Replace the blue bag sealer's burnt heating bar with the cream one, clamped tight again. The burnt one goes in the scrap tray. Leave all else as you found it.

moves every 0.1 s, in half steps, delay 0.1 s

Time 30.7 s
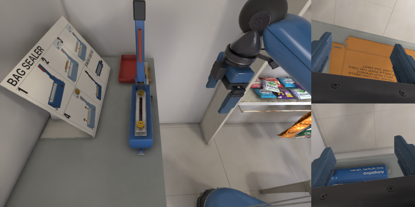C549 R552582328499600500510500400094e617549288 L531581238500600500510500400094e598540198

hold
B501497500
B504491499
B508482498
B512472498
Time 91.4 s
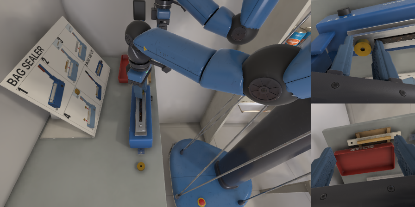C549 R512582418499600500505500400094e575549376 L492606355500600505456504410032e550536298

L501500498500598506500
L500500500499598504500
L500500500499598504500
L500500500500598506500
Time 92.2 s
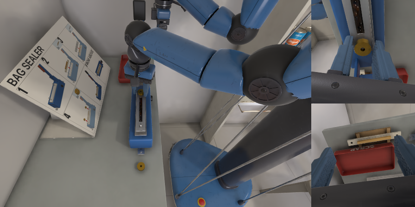C549 R512582418499600500505500400094e575549376 L492606355500600506411497546032e550536298

L500500500498600506500
L499500502500598506500
L502500501500598506500
L500500500500598506500
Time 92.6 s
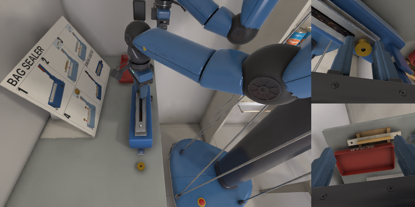C549 R512582418499600500505500400094e575549376 L492606355500600505458495591032e550536298

L501500498500598506500
L500500500500598506500
L500500500499592504500
L500498500500556503500
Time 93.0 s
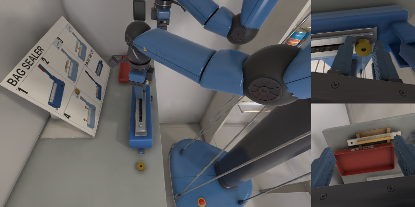C549 R512582418499600500505500400094e575549376 L492606355500600505539495592032e550536298

hold
L501500498500502500500
L500500500500500500468
hold
hold
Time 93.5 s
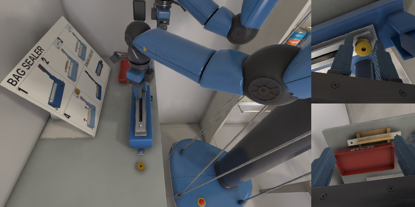C549 R512582418499600500505500400094e575549376 L492606355500600506547495588032e550536298

hold
hold
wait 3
L500500500500458497500
L501500498500416497500
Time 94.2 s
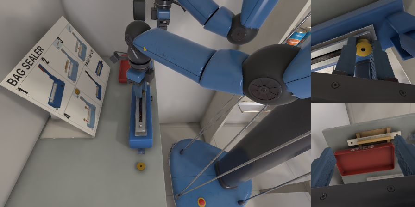C549 R512582418499600500505500400094e575549376 L492606355500600506546495588024e550536298

L500500500501402496500
L500500500501402493500
L500500500502402494500
L500500500502402494500
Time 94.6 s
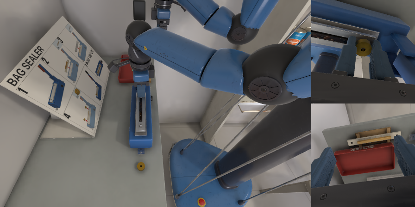C549 R512582419499600500505500400094e575549376 L492606355499600504479496598024e550536298

L500500500502402494500
L500500500502402494500
L500500500501402496500
L500500500501402496500
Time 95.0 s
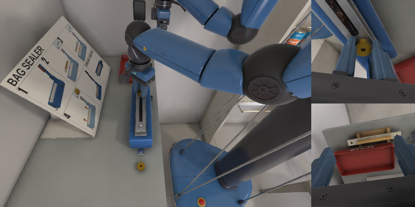C549 R512582418499600500505500400094e575549376 L492606355500600505413497550024e550536298

L500498500500402494500
L500498500501402493500
L500498500501402493500
L500498500501402493500
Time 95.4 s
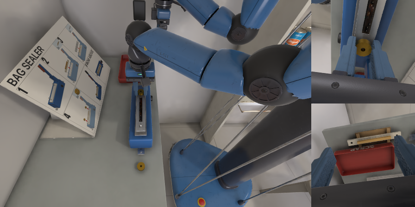C549 R512582418499600500505500400094e575549376 L492606355499600506403501477024e550536298

L500500500501402493500
L500500500501400493500
L500500500501402493500
L500498500502402491500
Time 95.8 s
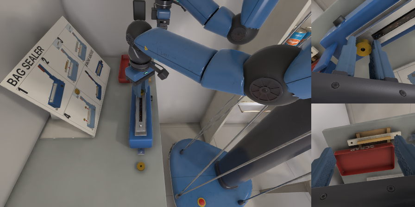C549 R512582418499600500505500400094e575549376 L492606355499600504445503417024e550536298

L500498500504402493500
L500498500502408494514
L500498500503442497508
hold
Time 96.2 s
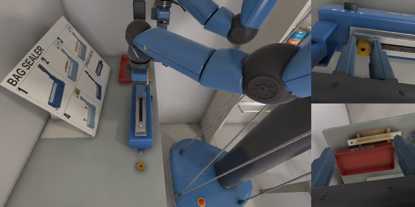C549 R512582419499600500505500400094e575549376 L492606355500600504505504400024e550536298

L501500498
hold
hold
L500500500500506500500
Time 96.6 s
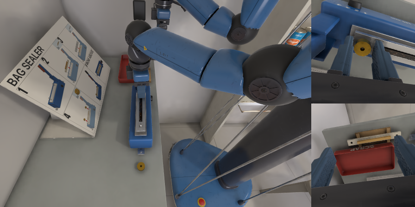C549 R512582418499600500505500400094e575549376 L492606355500600505514505401032e550536298

L500500500502542501500
L500500500502578504500
L500500500500594506500
L500498500498598506500
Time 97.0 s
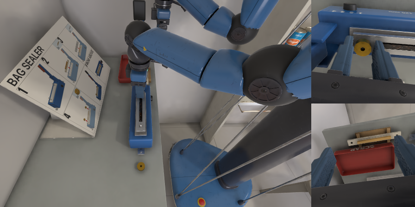C549 R512582418499600500505500400094e575549376 L492606355500600506483506402032e550536298

L500498500499598504500
L502500501500598506500
L500500500500598506500
L501500498499598504500
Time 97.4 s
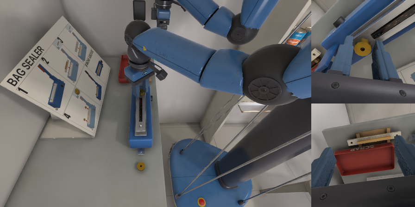C549 R512582419499600500505500400094e575549376 L492606355500600506415503447032e550536298

L500498500499598504500
L500500500500598506500
L500500500500600506500
L501500498500598506500
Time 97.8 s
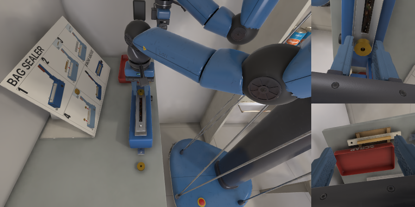C549 R512582418499600500505500400094e575549376 L492606355500600505401500510032e550536298

L500498500500598506500
L500500500500598506500
L500500500499598507500
L501500498499598507500
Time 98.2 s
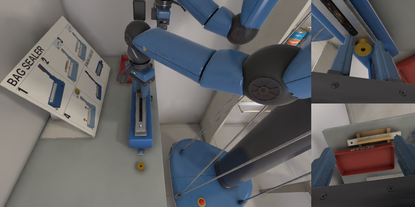C549 R512582418499600500505500400094e575549376 L492606355500600506435496576032e550536298

L500498500499598504500
L500498500499598504500
L500500500500598506500
L500500500500592506500
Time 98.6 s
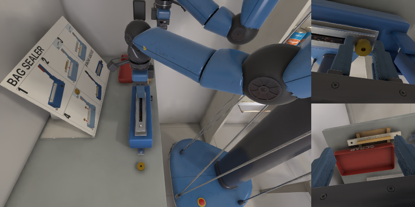C549 R512582418499600500505500400094e575549376 L492606355500600505504495600032e550536298

L500500500500556503500
L500500500500518500500
hold
L500498500500500500468
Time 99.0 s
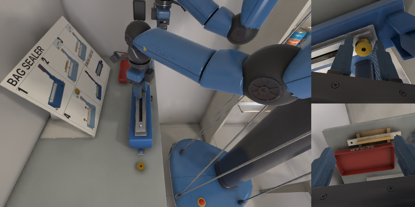C549 R512582418499600500505500400094e575549376 L492606355500600505546495589032e550536298

hold
hold
hold
L501500498
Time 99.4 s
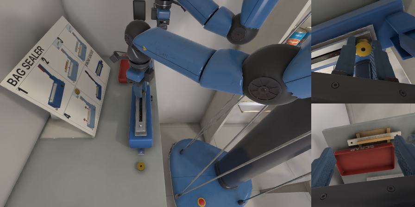C549 R512582419499600500505500400094e575549376 L492606355500600505546495588025e550536298

hold
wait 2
L501500498500458497500
L501500498501416496500
L501500498501404496500
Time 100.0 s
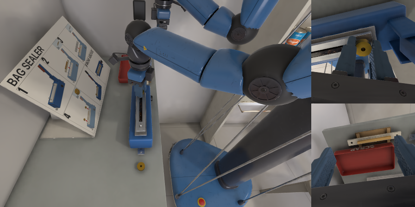C549 R512582419499600500505500400094e575549376 L492606355499600505526495596024e550536298

L501500498501402493500
L501500498502402491500
L501500498502402494500
L500500500501402496500
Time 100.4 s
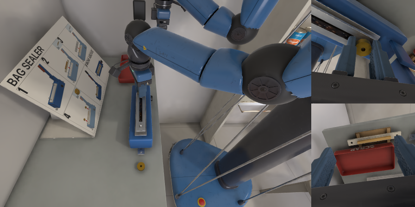C549 R512582419499600500505500400094e575549376 L492606355500600505445496583024e550536298

L500500500501402496500
L500500500502402494500
L500500500502400494500
L500500500500400494500
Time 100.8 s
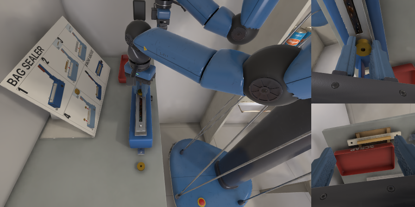C549 R512582418499600500505500400094e575549376 L492606355500600506403498523024e550536298

L500500500500402494500
L500500500500402494500
L500498500501402493500
L500498500501402493500
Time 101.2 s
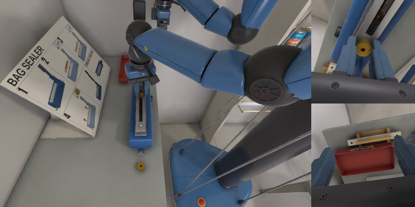C549 R512582418499600500505500400094e575549376 L492606355499600505413501451024e550536298

L500498500501402493500
L500498500502402491500
L500498500504402493500
L500498500502402494500
